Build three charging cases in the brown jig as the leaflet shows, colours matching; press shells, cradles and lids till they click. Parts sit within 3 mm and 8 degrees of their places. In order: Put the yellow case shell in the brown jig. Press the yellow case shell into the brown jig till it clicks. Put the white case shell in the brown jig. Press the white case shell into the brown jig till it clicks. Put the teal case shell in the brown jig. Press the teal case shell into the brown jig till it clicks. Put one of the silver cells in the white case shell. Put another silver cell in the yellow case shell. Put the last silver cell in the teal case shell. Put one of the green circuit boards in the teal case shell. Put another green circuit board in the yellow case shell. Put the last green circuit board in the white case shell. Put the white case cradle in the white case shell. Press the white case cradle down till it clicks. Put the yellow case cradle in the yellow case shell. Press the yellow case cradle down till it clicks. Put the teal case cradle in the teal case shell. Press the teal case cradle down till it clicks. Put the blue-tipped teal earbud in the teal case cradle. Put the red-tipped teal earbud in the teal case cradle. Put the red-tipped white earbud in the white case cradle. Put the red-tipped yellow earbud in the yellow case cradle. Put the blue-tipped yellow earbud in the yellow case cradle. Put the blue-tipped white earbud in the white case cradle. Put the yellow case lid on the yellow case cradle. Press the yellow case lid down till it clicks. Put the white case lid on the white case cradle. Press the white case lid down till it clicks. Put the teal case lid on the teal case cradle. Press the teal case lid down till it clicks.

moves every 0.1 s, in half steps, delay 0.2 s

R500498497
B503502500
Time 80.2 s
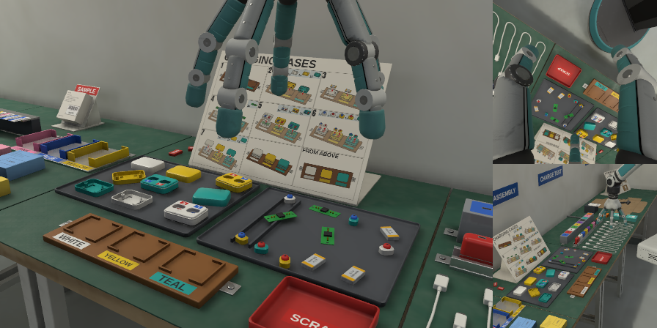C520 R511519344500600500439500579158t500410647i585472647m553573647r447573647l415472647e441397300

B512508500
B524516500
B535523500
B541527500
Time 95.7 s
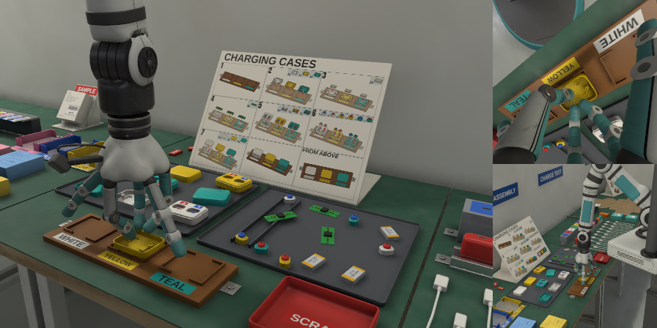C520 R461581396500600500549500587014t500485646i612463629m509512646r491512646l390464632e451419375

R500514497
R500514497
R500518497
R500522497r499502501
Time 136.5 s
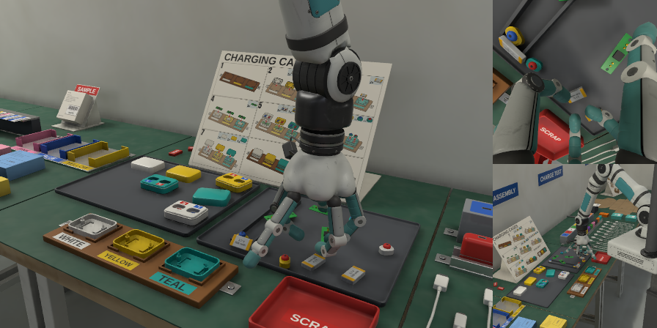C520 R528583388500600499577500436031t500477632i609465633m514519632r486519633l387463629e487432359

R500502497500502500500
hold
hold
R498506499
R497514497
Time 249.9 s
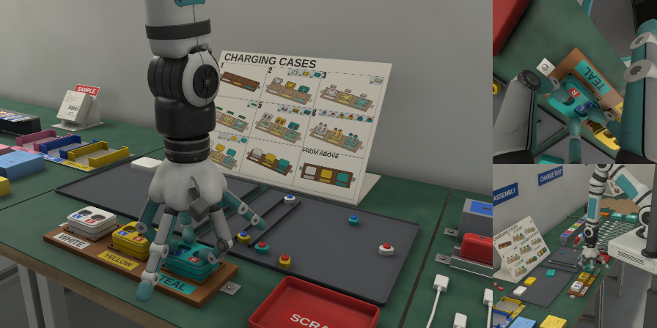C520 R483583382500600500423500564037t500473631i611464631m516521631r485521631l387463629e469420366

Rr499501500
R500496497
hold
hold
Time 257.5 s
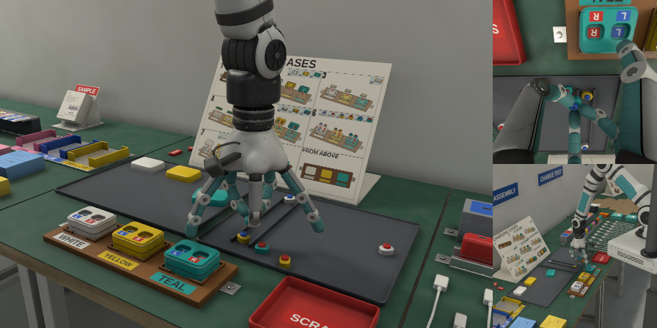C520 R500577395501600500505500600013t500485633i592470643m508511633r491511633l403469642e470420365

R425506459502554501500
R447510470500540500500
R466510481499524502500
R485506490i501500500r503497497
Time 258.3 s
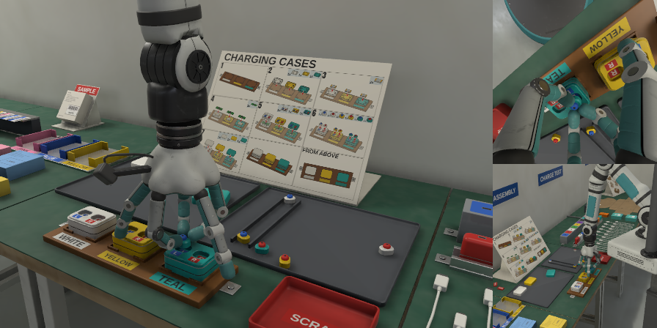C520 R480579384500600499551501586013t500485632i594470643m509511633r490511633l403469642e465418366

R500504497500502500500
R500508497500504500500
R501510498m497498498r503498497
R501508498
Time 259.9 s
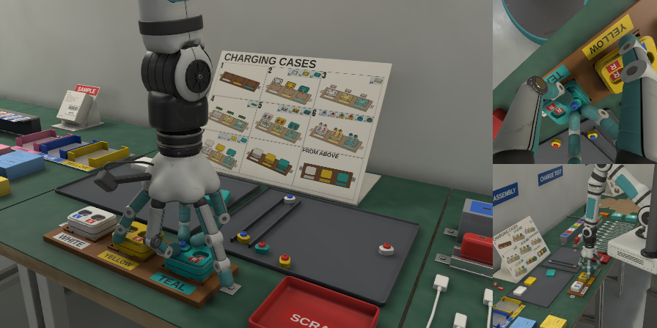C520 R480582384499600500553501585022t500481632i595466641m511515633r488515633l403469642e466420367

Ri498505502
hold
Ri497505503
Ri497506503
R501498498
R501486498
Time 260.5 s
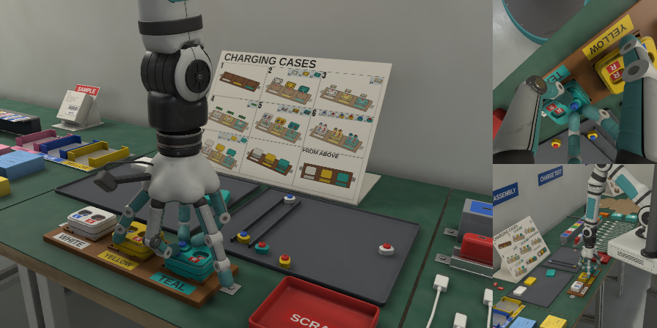C520 R479582384499600500553501585022t500481632i595467641m511515633r487515633l403469642e466420368

R504474498t500498500i499505501m501502500r499502500l498499499
R511472502501500498500i503503499r500502500l491497494
R522480506500496500500i514496491l491497493
R541486514500492500500i514493490
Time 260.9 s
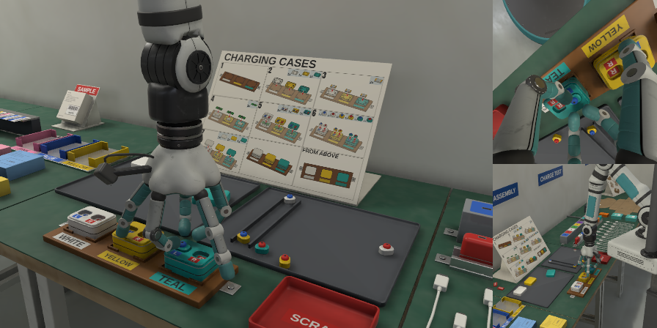C520 R481578385500600500553500585025t500480632i595472643m512516633r487516633l400467640e465417365

R563488523500490500500i512494491l494498495
R574492527500488500500i508496493l493498494
R579498528500486500500l494498495
R576510529500486500500i502499498
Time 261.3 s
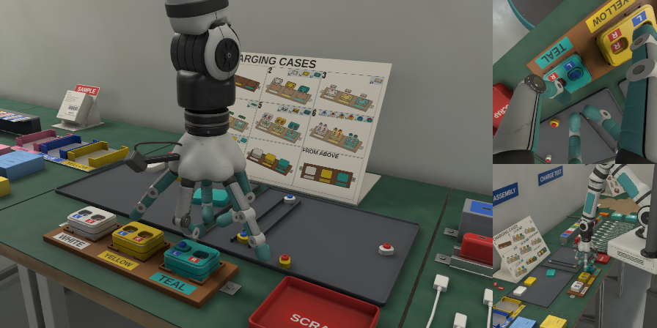C520 R493576390500600500546500589026t500479632i611465631m512517633r487517633l391465633e469418363

R567522526501488498500i502499497
R550534519501492498500
R531538511
R513524503500498500500i504498496
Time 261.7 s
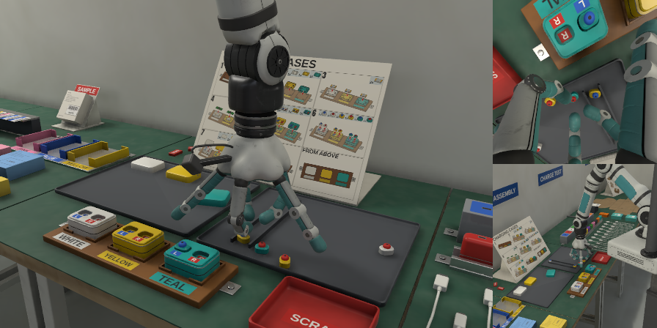C520 R507580396500600500538500592026t500479632i611465631m512517633r487517633l387463629e476426365

Ri504498496
hold
R500498497501500498500
hold
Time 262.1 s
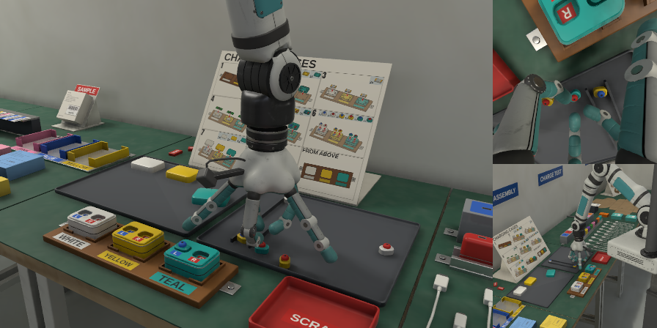C520 R509584396499600500537500593026t500479632i612464630m512517633r487517633l387463629e478429366

R500498497
hold
R498506499
R498516499
R500520497
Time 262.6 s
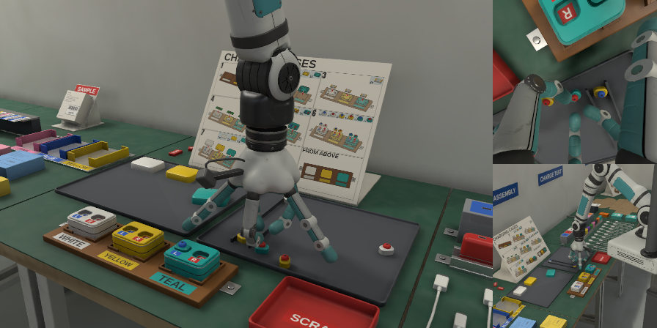C520 R509584396500600500537500593026t500479632i612464630m512517633r487517633l387463629e478429367

R500520497
R500514497
R500508497
hold
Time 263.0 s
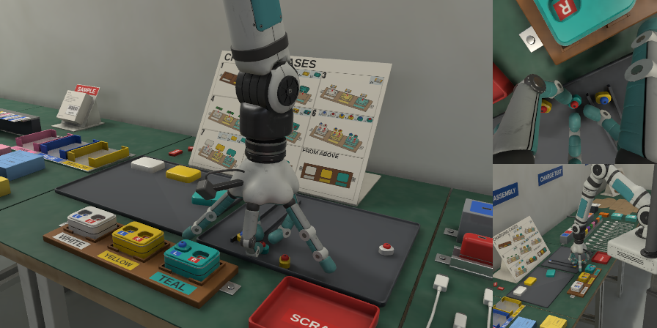C520 R509589396500600500537500593026t500479632i612464630m512517633r487517633l387463629e480432368

hold
Rt500501501i501500499m499498500r501499500
Rt500504501m497495500r503496500
Rt500505500
Rt500505500m497495500r503496500
Rt500505500m496495500r503496500
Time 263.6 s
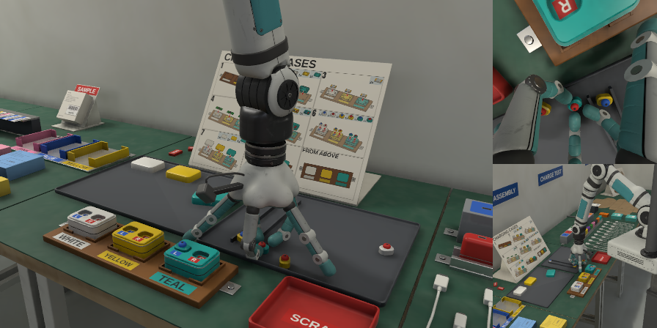C520 R509589396500600500537500593021t500481633i611464631m511514633r489515633l387463629e480433368

Rt500505500r503496500
Rt500501499m499499499r501499499
Rt500503497i501500499m498498497r502498497l501500501
Rt500504496i498500501m498497496r502497496l503501503
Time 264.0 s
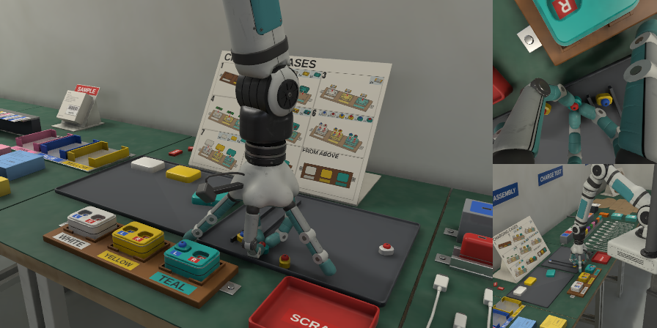C520 R509589396500600500537500593013t500485634i611464631m508511635r491512634l387463629e480433368

Ri497501503l505502504
Ri496501503m498496497l506502505
Rt500505497i497501503r503496497l506502505
Rt500505496i496501503m497495496l506502505
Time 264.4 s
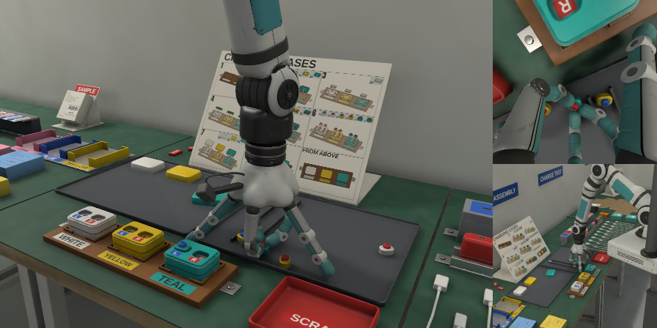C520 R509589396500600500537500593013t500485633i607465635m508511633r491512633l392465633e480433368

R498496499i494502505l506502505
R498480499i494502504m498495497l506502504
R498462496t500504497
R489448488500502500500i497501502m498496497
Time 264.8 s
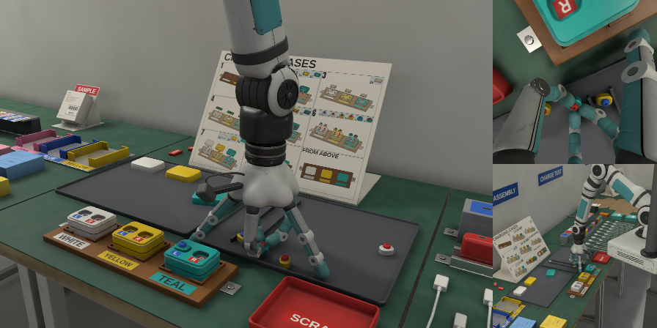C520 R509589396500600500537500593013t500486633i602467639m508511633r491512633l398467639e479432368

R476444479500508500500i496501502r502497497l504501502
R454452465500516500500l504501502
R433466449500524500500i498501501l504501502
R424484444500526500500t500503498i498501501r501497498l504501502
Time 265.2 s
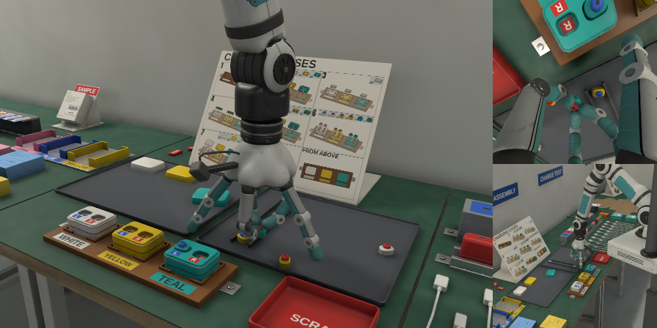C520 R505578393500600500541500591013t500486633i596469642m508511633r492512633l403469641e473421363

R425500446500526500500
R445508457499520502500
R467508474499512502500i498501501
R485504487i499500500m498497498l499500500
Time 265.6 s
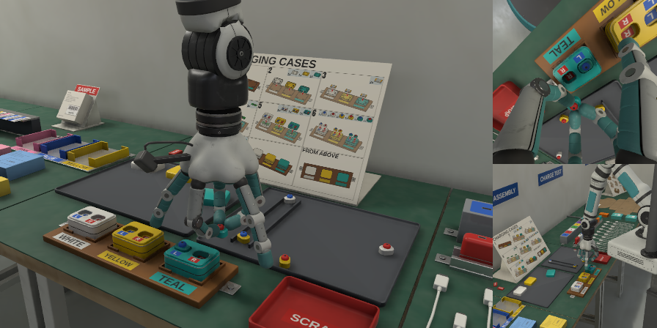C520 R489576382500600500558500582013t500485633i594470643m508511633r491512632l407470643e468416361

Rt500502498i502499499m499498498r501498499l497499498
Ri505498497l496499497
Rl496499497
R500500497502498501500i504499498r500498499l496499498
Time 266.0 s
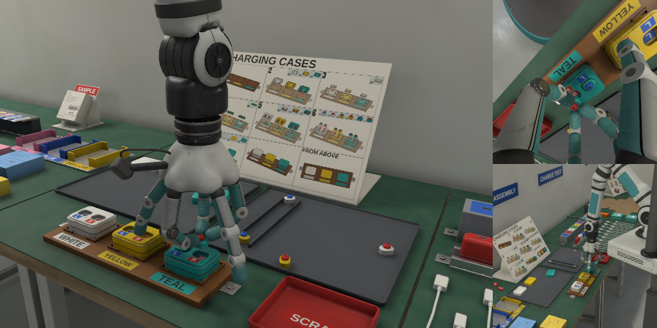C520 R486577380500600499560500580013t500485633i594469643m508511633r491512633l406469643e468416361

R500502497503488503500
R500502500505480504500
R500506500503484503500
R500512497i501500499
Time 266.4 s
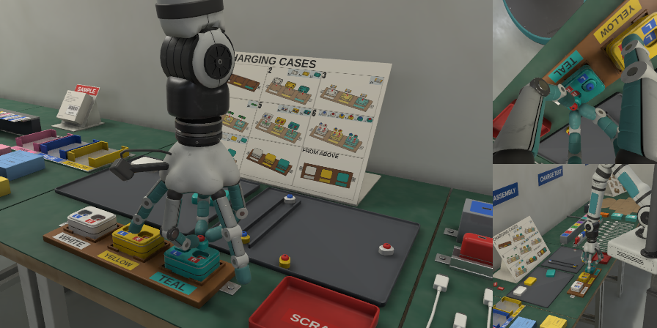C520 R486577380499600501556500583013t500485632i599468640m508511632r491512633l401468640e469416361

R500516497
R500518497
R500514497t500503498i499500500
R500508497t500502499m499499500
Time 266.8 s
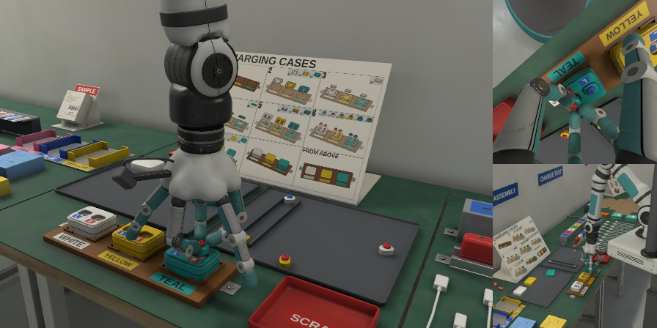C520 R486580380498600501551500586013t500485632i599468640m508511632r491512633l401468640e471419362

R500502497t500501500i500500501r500499500
R500500497t500499500i501500500m500501500r500501500
Rm501501500r499501500
Rt500498500i501500499
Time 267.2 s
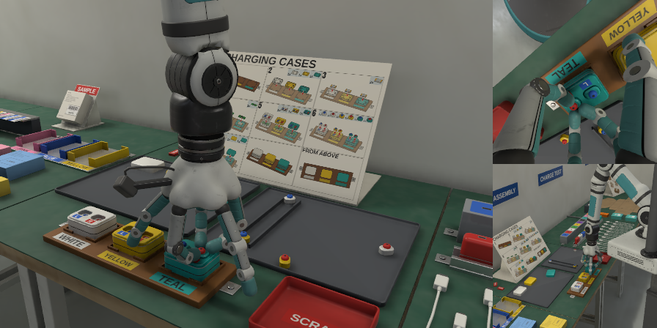C520 R486582380498600501552500586013t500485633i600467640m508511633r491512633l401468640e472420363

Rt500498500i501500499m501501500r499502500
Rt500497500m502503500r498503500
hold
Rt500498500i503499498
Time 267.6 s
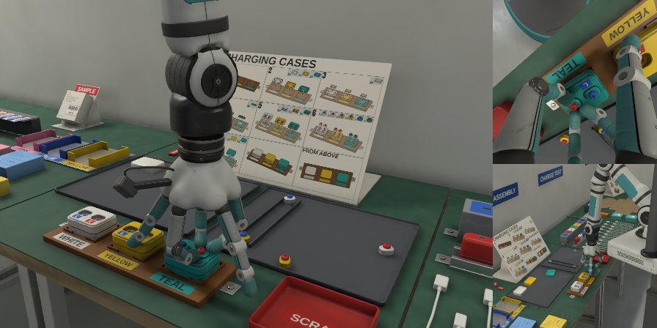C520 R486582380498600501551500586016t500483633i598468642m509512633r490513633l401468640e472420363

R500498497500500500500i503499497
Ri503499497
Ri503500496
hold
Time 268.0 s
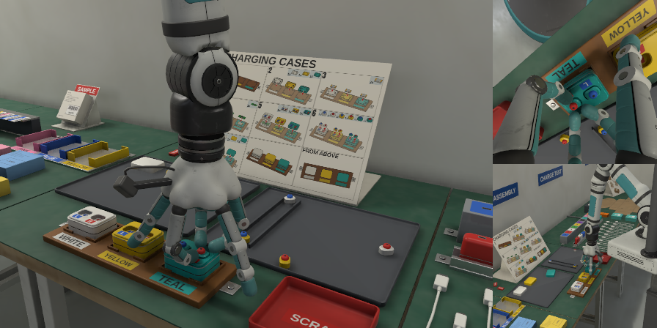C520 R486582380497600501551500586021t500481633i597468642m511514633r489515633l401468640e472420363

Ri505499495
Ri502500499
Ri504498498m501501500l493498495
R500486497i505498497l490497492
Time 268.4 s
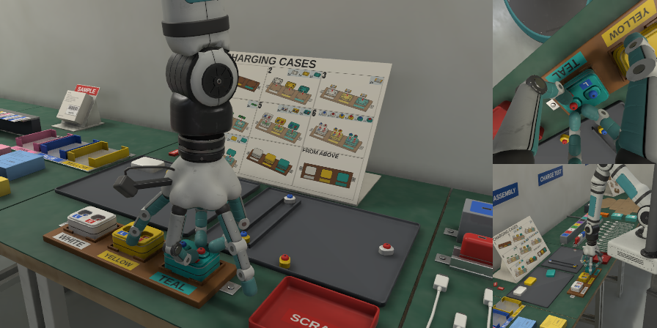C520 R486582380497600501551500586022t500481633i601468638m511514633r489515633l401468640e472420363

R501472498t500499500i508497494m501502500r499501500l489496492
R513472501500506500500t500496500i508497493m502504500r498503500l492497494
R529480504500512500500i506498495l495498496
R555486510500520500500i504499497
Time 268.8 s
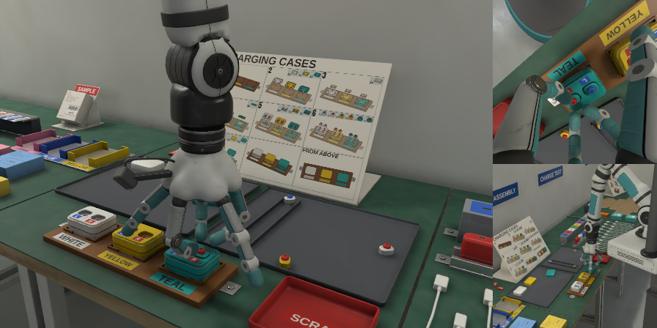C520 R487578381498600501553500585025t500479633i609465633m512516633r488516633l390464631e470417361

R579488516500528500500l499500499
R595492519498534499500
R602496520498538499500
R605498522498538499500l498499498
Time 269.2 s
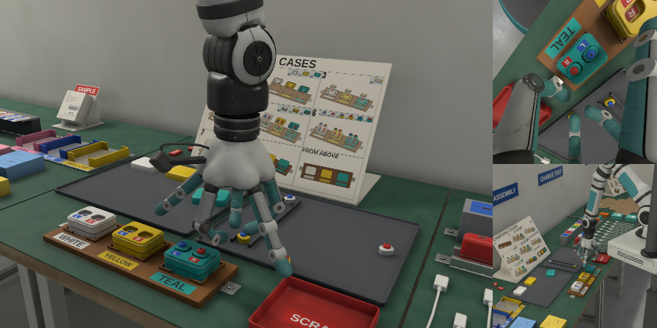C520 R503576384498600501568501573030t500477633i612464630m513518633r487518633l388464630e475419358

R605498522498538499500
R605498522498538499500
R605498522500538497500l499500499
R606500521500538497500
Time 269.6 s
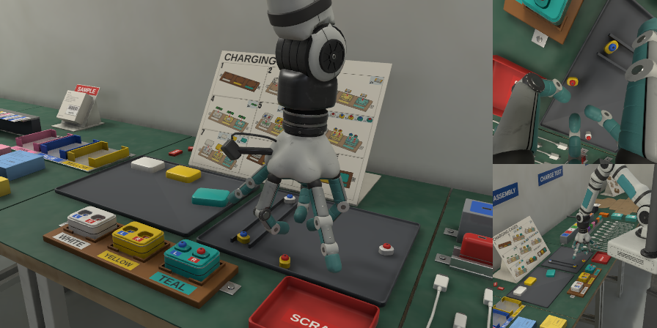C520 R526575389498600500586501550030t500477633i612464630m513519633r487518633l387463629e483426358

R604504521500538497500
R596512520500536497500
R586522517500532497500
R563532513500524497500
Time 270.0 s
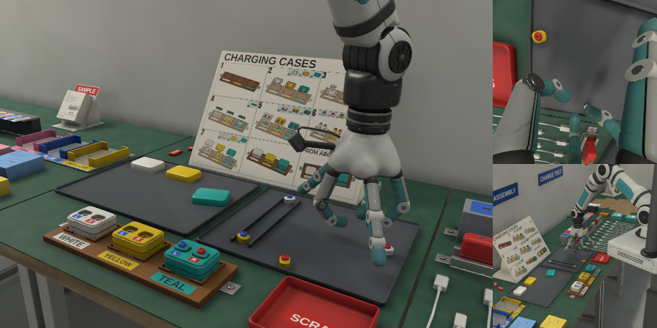C520 R549577394499600500597501524030t500477633i612464630m513519633r487518633l387463629e492438358

R539536507501514498500
R516524503501506498500
hold
hold
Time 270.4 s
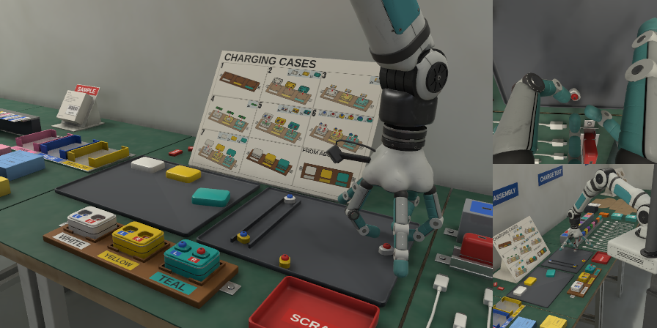C520 R559584396500600500599500512030t500477633i612464630m513519633r487518633l387463629e497449359

R497498497500500500500
R500498497
hold
R498500499
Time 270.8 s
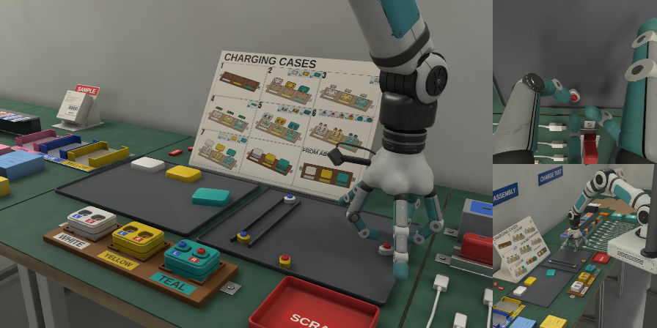C520 R559584396500600500599500511030t500477633i612464630m513519633r487518633l387463629e497449359

R497506497
R495514496500502500500
R498518496
R500520497
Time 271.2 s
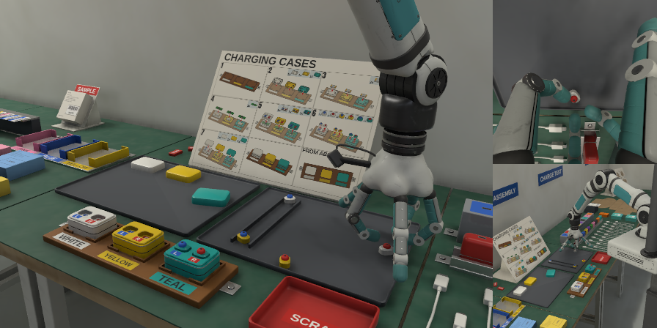C520 R558585396500600500599500511030t500477633i612464630m513519633r487518633l387463629e497450359

R500514497
R498508499
hold
hold
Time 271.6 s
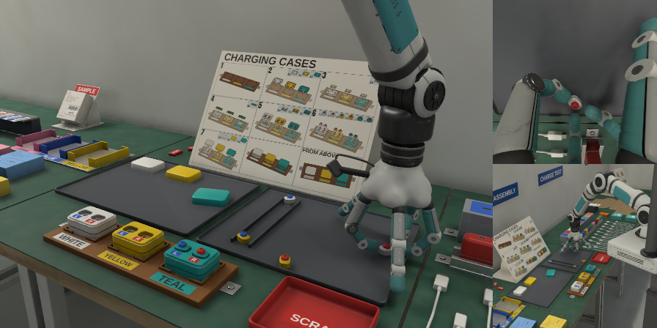C520 R558589396500600500599500511030t500477633i612464630m513519633r487518633l387463629e498452360

Rt500502500m499498500r501498500
Rt500505500m497496500r503496500
Rt500505500m497496500r503496500
Rt500505500m497496500r503496500
Rt500505500m497495500r503496500
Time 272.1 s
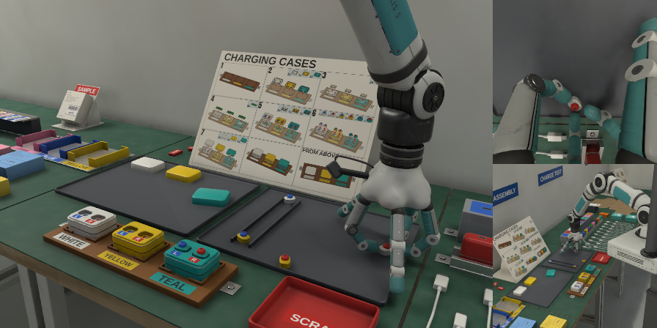C520 R558589396500600500599500511024t500480633i612464630m512516633r488516633l387463629e498453360

Rt500505500m497495500r503496500
Rt500500499m499499499r501499499
Rt500502497m498498497r502498497l502501502
Rt500503497i497501502m498498497r502498497l505501504
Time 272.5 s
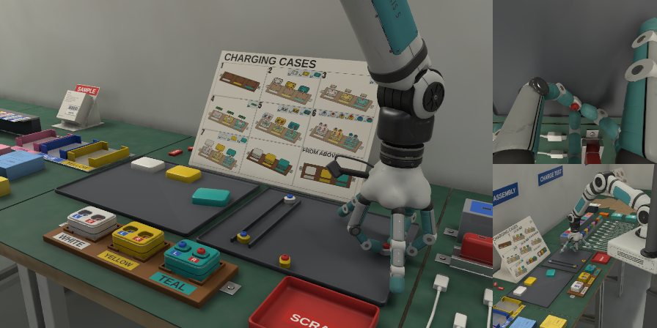C520 R558589396500600500599500511016t500484634i612464630m510513634r490513634l387463629e498452360

Rt500505497i495501504m498497497r502497497l506502505
Ri494502505l506502505
Rt500506497i496501503m497496497r503496497l506502505
Ri497501502l506502505
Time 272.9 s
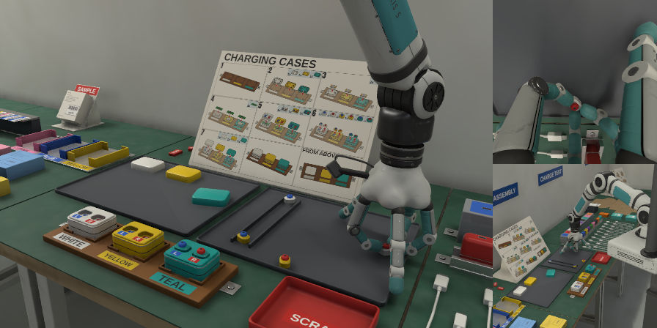C520 R558589396500600500599500511016t500483632i606466635m509513633r491513632l392465633e498452360

R500498497i498500501l506502504
R500490497t500505497l506502504
R498478499i501500499r502496498l506502504
R487458499500502500500t500504497m498496498l507502504
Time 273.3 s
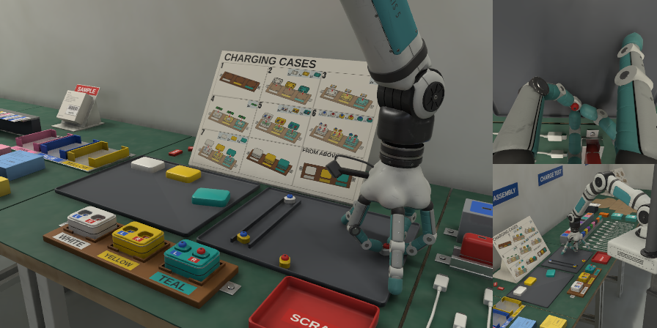C520 R558589396500600500599500511016t500484633i598468641m509513633r491513633l398467638e498452360

R472446502500506500500r502497498l507502504
R444448504500510500500
R421460506500512500500i505498496l504501502
R404476507500516500500i506498496m498497497
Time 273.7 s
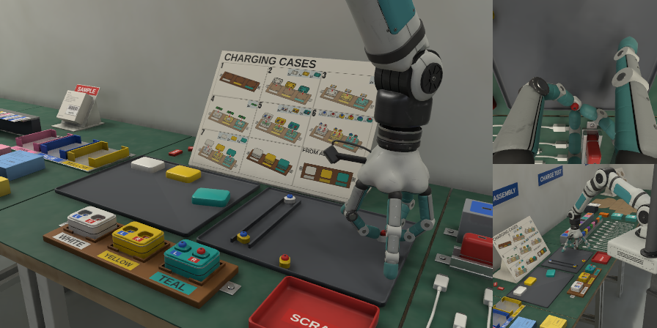C520 R554580397500600500600500508016t500484633i595469643m509513633r491513633l406470643e493442359

R398488507500518500500
R396496507500518500500l499500500
R396498507502518501500
R394498506502518501500
